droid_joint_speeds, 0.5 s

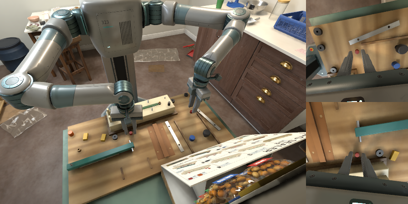R joints 82 27 -93 105 -99 86 -84, 566 -85 43, 0 -1 -100, -29 -96 0, 30. L joints 95 49 -108 112 87 -75 -28, 556 267 58, 0 0 -100, 100 -3 0, 30. Torso joints 674. Base. Camera 982 -131 688, -63 25 -73, 36 93 0

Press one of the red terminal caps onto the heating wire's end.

[-0.02, 0.00, -0.01, -0.01, -0.02, -0.01, -0.01, 1.00, 0.00, 0.00, 0.00, 0.00, 0.00, 0.00, 0.00, 0.77, 0.000, 0.000, 0.000, 0.000]
